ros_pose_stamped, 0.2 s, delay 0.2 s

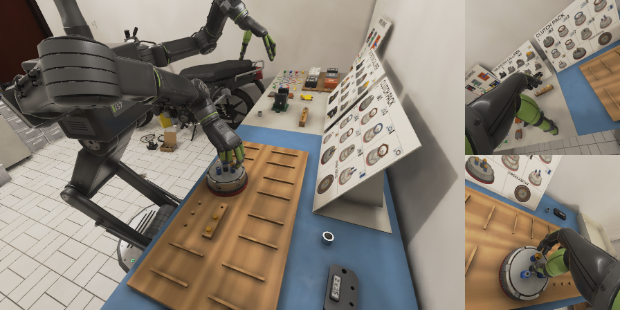R 477 -90 108, 1 0 -100, 87 -50 0, 23, tips 15 28 125, 24 66 126, 6 65 125, -10 40 66, -21 39 60. L 495 292 317, 0 0 -100, -100 0 0, 96, tips 15 12 123, 21 -106 124, 4 -106 125, -13 -107 122, -28 -104 102. Base. Camera 624 -566 505, -23 77 -60, 97 24 -7
right_pose: {position: {x: 0.4769, y: -0.0899, z: 0.1079}, orientation: {x: 0.865, y: 0.502, z: 0.002, w: 0.001}}
right_gripper: {position: 0.0227}
right_thumb: {thumb_x: 0.0150, thumb_y: 0.0278, thumb_z: 0.1249}
right_index: {index_x: 0.0241, index_y: 0.0658, index_z: 0.1257}
right_middle: {middle_x: 0.0062, middle_y: 0.0651, middle_z: 0.1251}
right_ring: {ring_x: -0.0101, ring_y: 0.0401, ring_z: 0.0656}
right_little: {little_x: -0.0212, little_y: 0.0389, little_z: 0.0596}
left_pose: {position: {x: 0.4950, y: 0.2924, z: 0.3172}, orientation: {x: 0.707, y: -0.707, z: 0.000, w: 0.001}}
left_gripper: {position: 0.0960}
left_thumb: {thumb_x: 0.0151, thumb_y: 0.0120, thumb_z: 0.1231}
left_index: {index_x: 0.0211, index_y: -0.1056, index_z: 0.1242}
left_middle: {middle_x: 0.0040, middle_y: -0.1062, middle_z: 0.1253}
left_ring: {ring_x: -0.0125, ring_y: -0.1069, ring_z: 0.1215}
left_little: {little_x: -0.0281, little_y: -0.1044, little_z: 0.1022}
base: {forward: 0.0000, left: 0.0000, turn_left: 0.000}

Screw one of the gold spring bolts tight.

right_pose: {position: {x: 0.4759, y: -0.0914, z: 0.1075}, orientation: {x: 0.561, y: 0.828, z: 0.001, w: 0.002}}
right_thumb: {thumb_x: 0.0150, thumb_y: 0.0278, thumb_z: 0.1248}
right_ring: {ring_x: -0.0102, ring_y: 0.0402, ring_z: 0.0658}
right_little: {little_x: -0.0209, little_y: 0.0388, little_z: 0.0596}
left_pose: {position: {x: 0.4951, y: 0.2920, z: 0.3171}, orientation: {x: 0.707, y: -0.707, z: 0.000, w: 0.000}}
